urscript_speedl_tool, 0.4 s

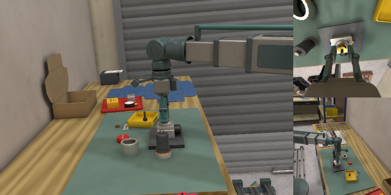R 34 351 1033, 0 100 0, 15 0 99, 33. Camera 447, -2 26 96, 100 8 0

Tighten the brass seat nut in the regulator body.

speedl(in_tool([0.000, 0.000, 0.000, -0.01, 0.00, -2.08]), a=5)
rq_move(168)
